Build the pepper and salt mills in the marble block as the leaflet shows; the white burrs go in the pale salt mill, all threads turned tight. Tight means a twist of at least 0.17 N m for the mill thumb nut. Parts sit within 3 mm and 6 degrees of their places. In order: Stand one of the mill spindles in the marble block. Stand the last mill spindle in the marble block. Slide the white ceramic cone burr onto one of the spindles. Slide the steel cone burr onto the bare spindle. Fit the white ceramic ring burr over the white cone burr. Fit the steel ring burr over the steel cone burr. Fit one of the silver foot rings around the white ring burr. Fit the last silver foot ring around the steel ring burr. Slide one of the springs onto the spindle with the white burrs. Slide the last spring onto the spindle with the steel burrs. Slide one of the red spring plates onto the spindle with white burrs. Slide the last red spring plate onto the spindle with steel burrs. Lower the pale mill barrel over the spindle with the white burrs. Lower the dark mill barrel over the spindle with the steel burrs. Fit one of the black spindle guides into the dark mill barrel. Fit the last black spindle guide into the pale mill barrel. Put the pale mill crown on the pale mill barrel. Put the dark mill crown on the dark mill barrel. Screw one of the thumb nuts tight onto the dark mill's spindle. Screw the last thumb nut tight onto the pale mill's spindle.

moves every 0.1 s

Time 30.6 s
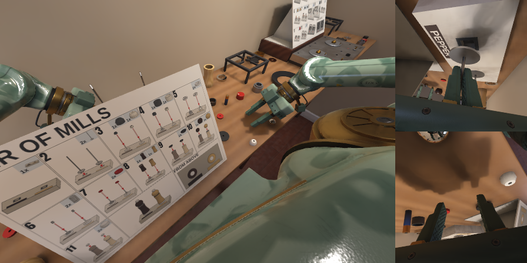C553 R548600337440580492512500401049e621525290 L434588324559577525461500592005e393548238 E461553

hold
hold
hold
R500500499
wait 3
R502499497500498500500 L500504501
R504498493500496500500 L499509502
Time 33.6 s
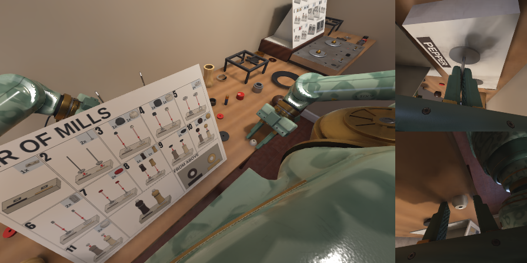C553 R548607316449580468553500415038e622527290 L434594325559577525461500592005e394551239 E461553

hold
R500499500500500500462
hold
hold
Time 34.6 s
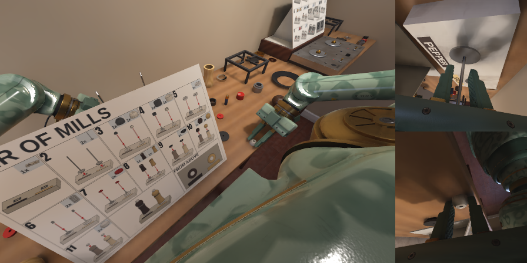C553 R548607316449580468553500415023e622527290 L434594324559577525461500592024e394551239 E461553

L500500500
R500499500 L499500500
R500493500 L495498497e497495498
R500487500 L489495495
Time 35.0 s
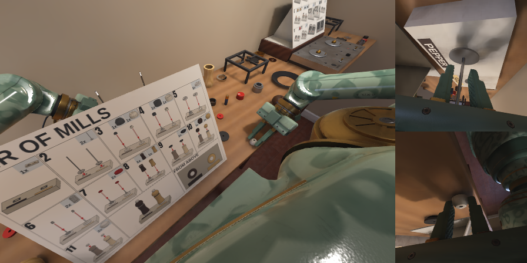C554 R548605316449580468553500415023e622527290 L433593324559577525461500592024e393550238 E461553

R500480499 L481492492
R497474501500501500500 L477492489500500500525
R491474506500503500500 L478493487500498500500
R484476511499505500500 L482496486500495500500
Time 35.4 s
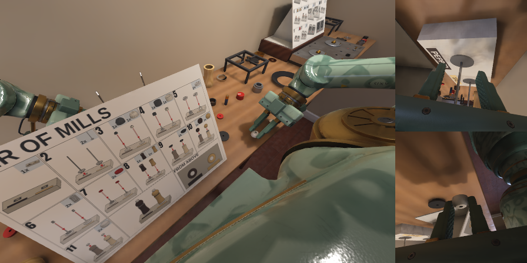C553 R545594318448580470550500413023e622524287 L424590319558577527459500591049e389549233 E461553

R476474516499507501500 L483499482500491500500
R470470521500509501500 L481502476499487500500
R467466522500510501500 L478502471499484500500
R466466522500510500500e492507525 L476502469500483501500e482495454
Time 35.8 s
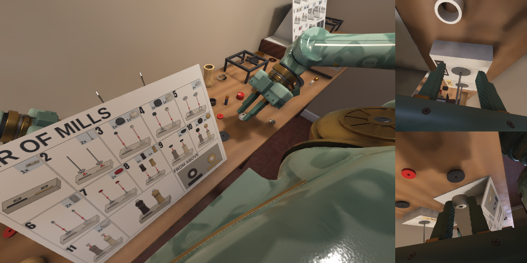C553 R532581327445580477538499407023e620524295 L415591308551577538441500580049e382549218 E461553

R466467523500509500500 L476502468499483501500e485493453
R465467523500509501500 L476503468499483500500e489495454
R464468522500508501500 L477503468499483500500
R463469521500506501500 L478503467499483500500
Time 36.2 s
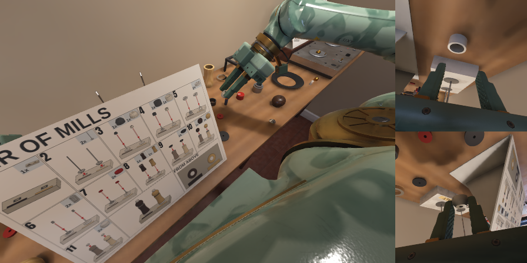C553 R516567337442580484526499404023e613529310 L405592294539578549421500562049e377546198 E461553

R461472521500505501500 L478503467499483500500
R459475520501504500500 L479504467499482500500
R457477517501502500500 L481505467499482501500
R454479514 L483505467499483500500
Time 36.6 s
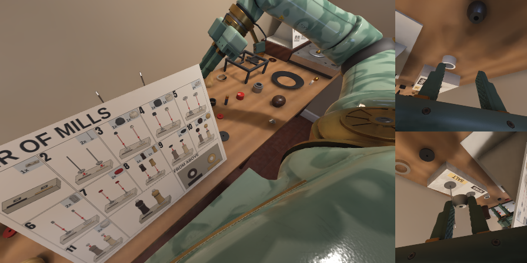C553 R498557345441580486522500402023e596540329 L396594279523579557408500538049e377545179 E461553

R452482510500499500500e445510535 L485506467499483500500
R451485505501498500500e446503528 L486508467499483500500
R449489501501497500500 L488510469499484500500
R449495500501496500500 L491511473499486500500
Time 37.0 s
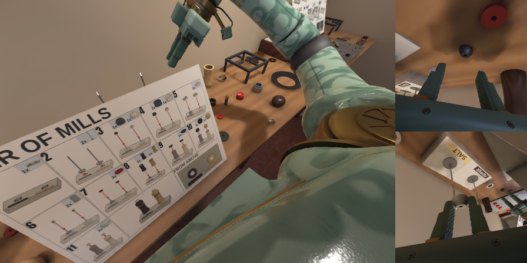C553 R476551347442580484526499403023e572544342 L390598266509579560401500514049e381543163 E461553

R450499499501495500500 L494509481499490500500
R452500498501496501500 L497506488499494500500
R461501498501497501500 L499502495500497500500
R472503498501497500500 L500500498
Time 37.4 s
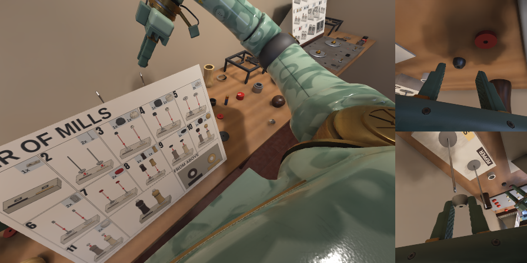C553 R457551346443580481532500405023e551544346 L389600261504580560400500506049e384543157 E461553

R484506499
R493509500500499501500
R498507500
hold
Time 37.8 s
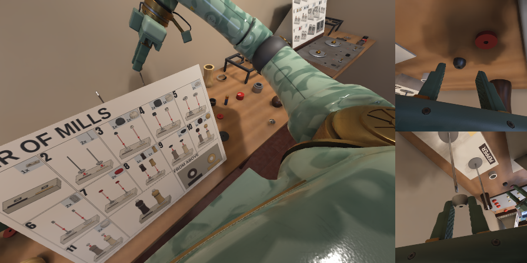C553 R454554346443580480533500406023e547545346 L389600261504580560400500506049e384543157 E461553

hold
R500504501
R499509502
R499510501
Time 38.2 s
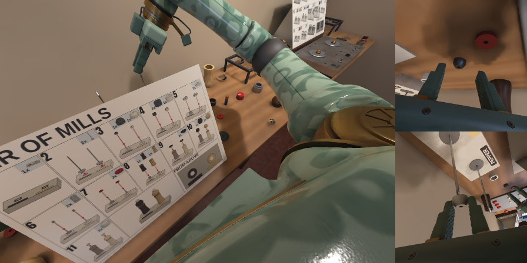C553 R454557347443580480533500406023e547546346 L389600261504580560400500506049e384543157 E461553

R500507500
R501503500
hold
R500500500
hold
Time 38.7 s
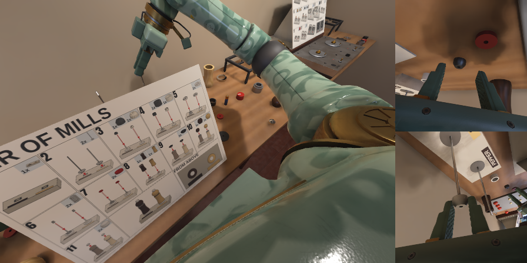C553 R453558347443580480533500406023e547548345 L389600261504580560400500506049e384543157 E461553

R500500499 L501500500500500500489
R501504499 L501503503
R501511500 L502507507
R500522500 L503510512
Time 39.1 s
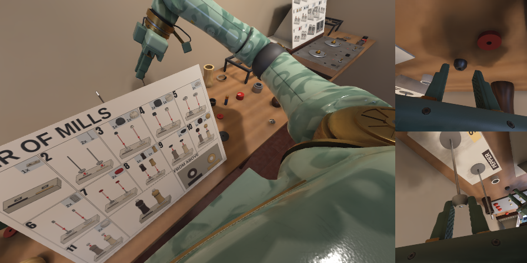C553 R454562347443580480533500406023e548549345 L390602264504580560400500506038e383544159 E461553

R500532500 L503512514
R500539500 L502511512
R500543500 L501508508
R501545500 L501504504
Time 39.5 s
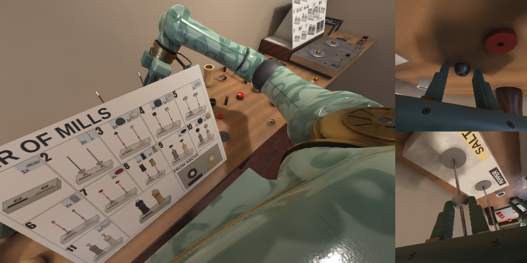C553 R453580347443580480533500406023e551558343 L391607268504580560400500506038e381547165 E461553

R501544500 L501501501500500500462
R500539500
R500532500 L500499500
R500522499
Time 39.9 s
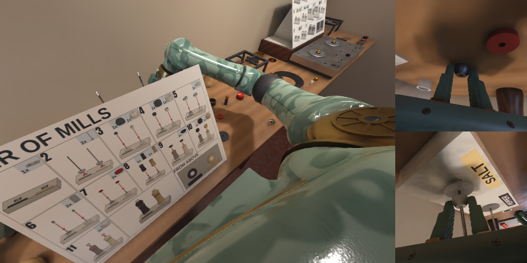C553 R453594347443580480533500406023e553567340 L391607268504580560400501506023e381547165 E461553

R500512499
R500505499
hold
hold
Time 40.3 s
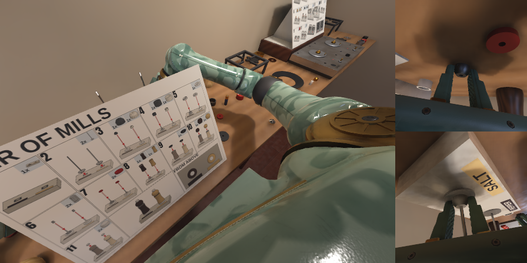C553 R454598347443580480533500406023e553569340 L391607269504580560400500506023e381547166 E461553

R500500500500500500517
hold
hold
hold
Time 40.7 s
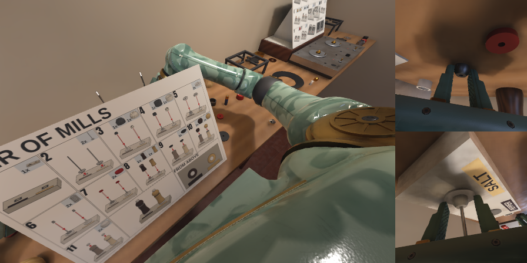C553 R454598347443580480533500406040e553569340 L391607268504580560400501506023e381547166 E461553

R503498500 L500495499
R508495502 L500489499
R515491504 L501482500
R520488506 L502476501
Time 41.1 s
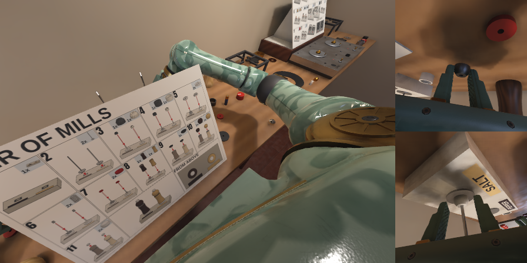C553 R458595348443580480533500406040e556568340 L391601269504580560400501506023e381546165 E461553

R523488507500502500539 L503474506500503501500
R524492507500505500500 L505477513500507500500
R529495508499509500500 L509475522500511500500
R537495511499513500500 L513470530500514500500e491490533
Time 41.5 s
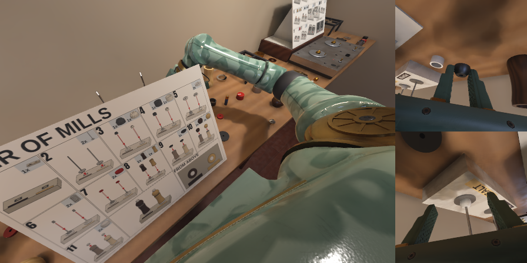C553 R468592352442580485526500403079e567564339 L393592274510580560401500515023e379543170 E461553

R545495513500516500500 L517465535500516500500
R550495514500517500500 L521463536500517500500
R550495513499517500500 L524464535500518500500
R547496512499516500500 L526466533501517500500
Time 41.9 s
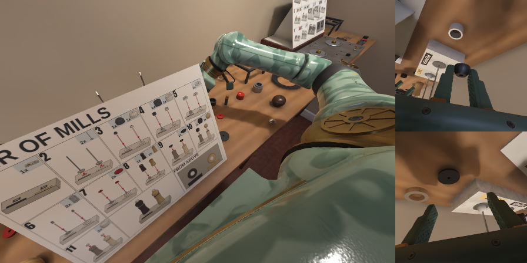C553 R491589358439580501497500400079e589555332 L402575291526580554410501543023e376538189 E461553

R537497510500513500500 L528467533501517500500
R525498507500508499500 L530467533501517501500
R514499504500505499500 L531469533500516501500
R505500501500502500500 L532471534500516500500
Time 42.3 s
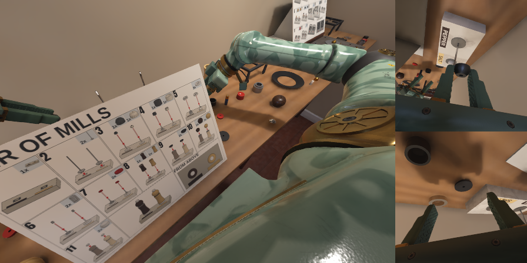C553 R500589361441580509486500401079e599545327 L415561306539580546424500565023e379532210 E461553

R501500500 L533473533501516500500
L535476533501515500500
L532481530501513500500e524487542
L526489524500510500500
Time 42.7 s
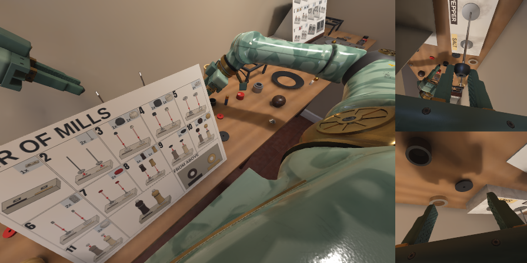C554 R500589361441580509486500401079e599545326 L429552320548580536440500580023e388527230 E461553

L517497516501506500500
L510504508501503500500
L504506503
L501503501
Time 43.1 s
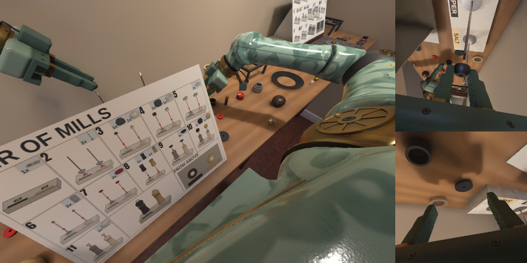C553 R500589361441580508486500401079e599545326 L433554324550580534443500582023e392527237 E461553

L500501500500500500500
L500500499
hold
L500502500
L500507500
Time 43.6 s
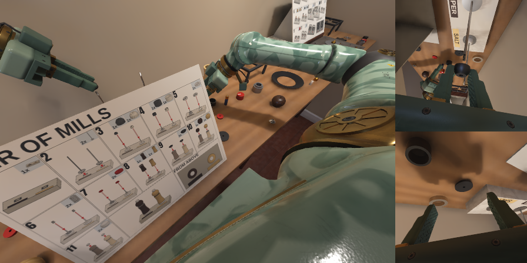C553 R500589361441580508486500401079e599545327 L433554324550580534443500582023e392528237 E461553

L500510500
L500509500
L500505500
hold
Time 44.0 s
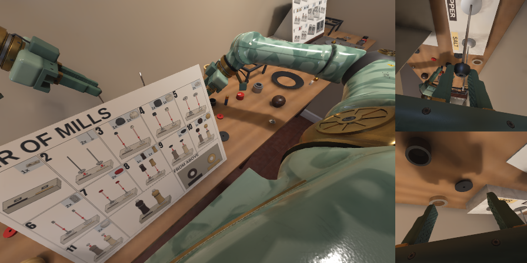C553 R500589361441580508486500401079e599545327 L433558325550580534443500582023e392530237 E461553

hold
hold
L500505499
L500512499
L500522499
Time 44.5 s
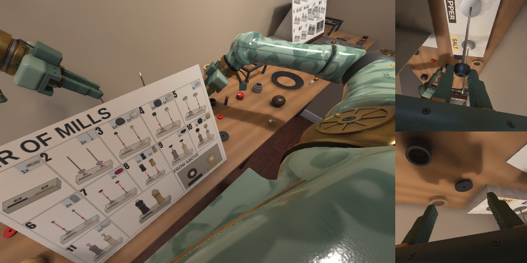C553 R500589361441580508486500401079e599545327 L433561325550580534443500582023e391532237 E461553

L500531500
L500539500
L500543500
L500544500e499523498
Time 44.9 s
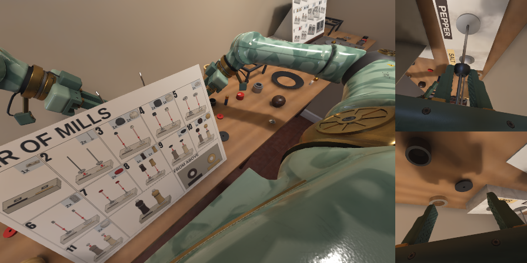C553 R500589361441580508486500401079e599545327 L433577325550580534444500583023e390542236 E461553

L500543499e500522498
L500539499500500500500e501521498
L500531500
L500521500
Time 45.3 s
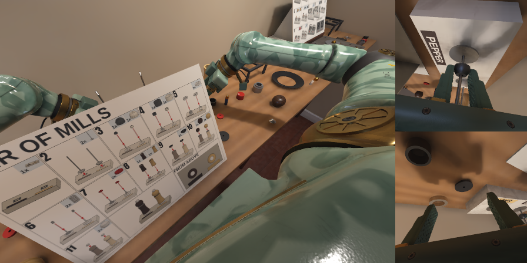C553 R500589361441580508486500401079e599545326 L433594325550580534444500583023e391550235 E461553

L500513499
L500506499
hold
hold
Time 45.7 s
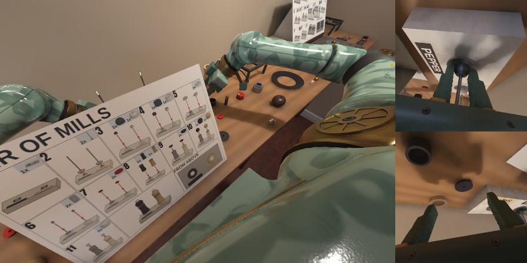C553 R500589361441580509486500401079e599545326 L433597324550580534444500583023e391552235 E461553

L501500500500500500517
hold
hold
L500499499
L497497497
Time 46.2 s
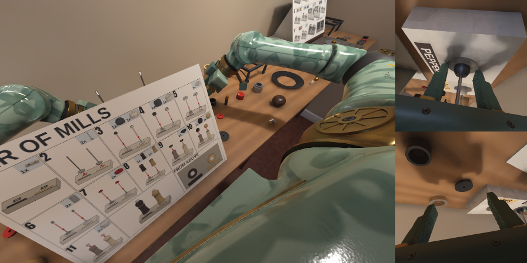C553 R500589361441580508486500401079e599545326 L433597324550580534444500583040e391552235 E461553

L492494495
L486490490
L480487484
L476487477500498500519
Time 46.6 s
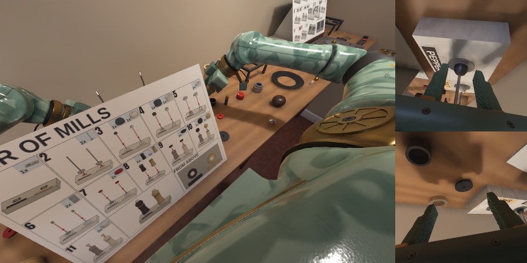C553 R500589361440580508486500401079e599545326 L427594320550580534443500582040e388551230 E461553

L475491470500495500500
L473497463500492500500
L471504458500491500500e482498451
L471510458499492500500e486499450
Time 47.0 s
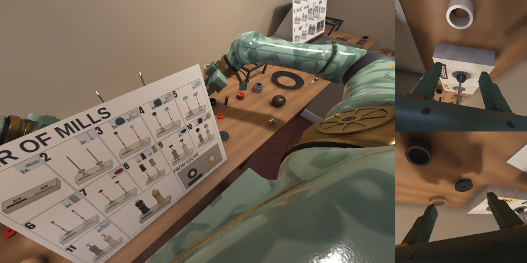C553 R500589361440580508486500401079e599545326 L416592305545580540435499576059e380550212 E461553

L473515461499492499500
L478515469499493499500
L485510479500496500500
L492506489500498500500
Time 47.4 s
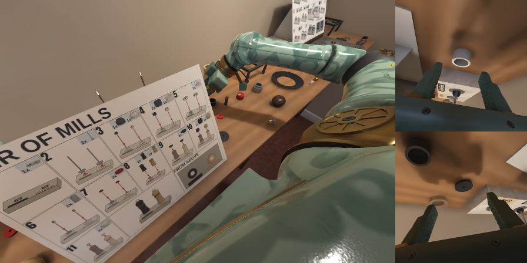C553 R500589361441580508486500401079e599545327 L406598292542580544428500569059e377551196 E461553

L497503496
hold
hold
L503503502500500500489
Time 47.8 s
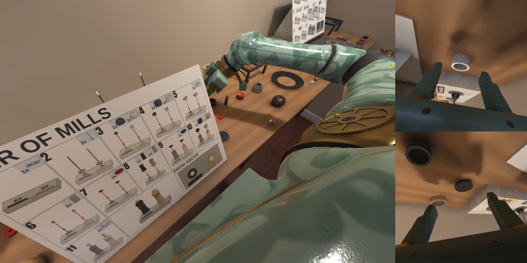C553 R500589361441580508486500401079e599545327 L405599291542580544427500569059e377551195 E461553

L506508506
L509513509
L511515511
L510514509
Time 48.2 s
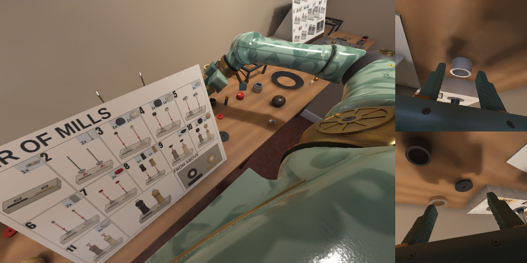C553 R500589361441580509486500401079e599545327 L409605295542580544427500569048e378554199 E461553

L507510506
L504504503
hold
hold
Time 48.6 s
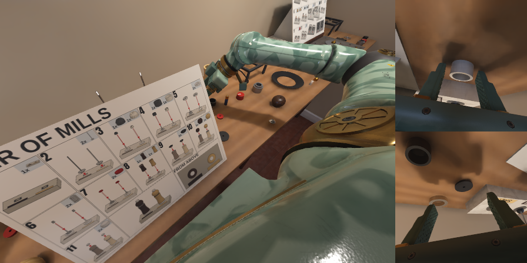C553 R500589361441580508486500401079e599545327 L411607296542580544427500569048e379556201 E461553

L500500500500500500460
L500500500500500500460
L500500499500500500460
L500499499500500500490
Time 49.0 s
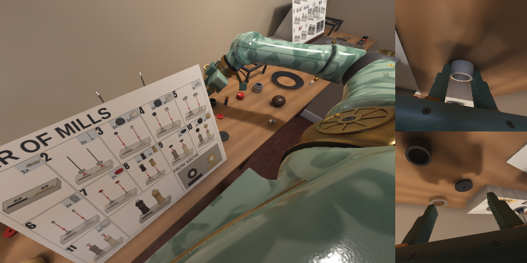C553 R500589361441580508486500401079e599545327 L411607296542580544427500569032e379556201 E461553

L500499500500500500490
L500499500500500500490
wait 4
R504496499 L501494500
R509491498 L501487500
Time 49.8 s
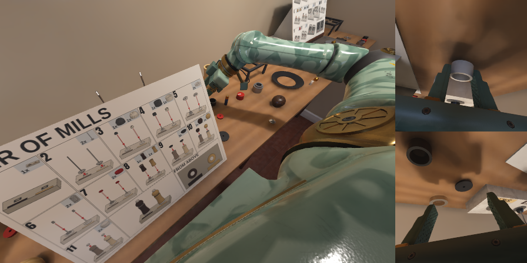C554 R502588361441580509486500401079e600545326 L411605296542580544427500569033e379556201 E461553

R516483497 L500480499
R522477496 L499476499500499500500
R526474495 L498475499500497500500
R525475495 L496475498500494500500
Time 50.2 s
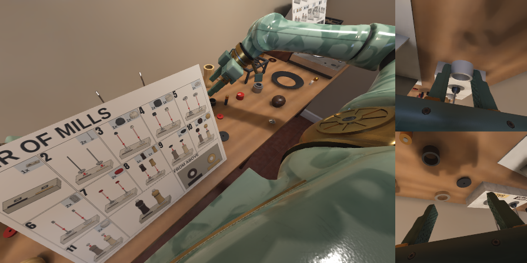C553 R511578359441580509486500401079e606534320 L410595296540580545425500566033e378551200 E461553

R518481497 L494470497500490500500
R511489498 L492463497500487500500e496476490
R505495499 L490458496500485500500
L490456495500484500500
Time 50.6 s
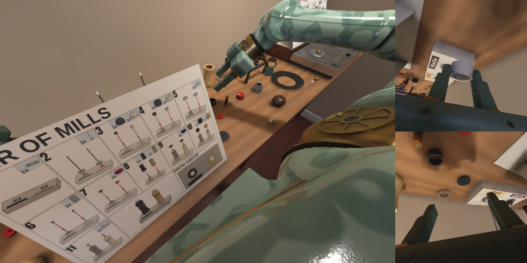C553 R515574359441580508486500401079e609527315 L406578294530580553413500549032e376542195 E461553

L490455495500483500500
L490454494499483500500
L491454493499483500500
L493456492500483500500
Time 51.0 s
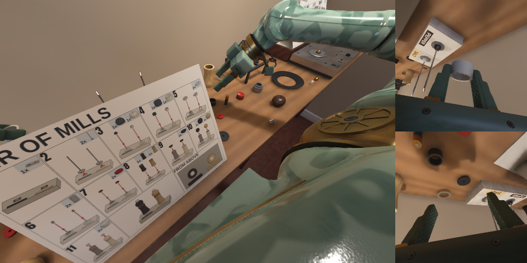C553 R515574359441580508486500401079e609527315 L402559292515580558403500525032e376531192 E461553

L493456492500483500500
L493456492500483500500
L494459492500484500500
L495465493500486500500
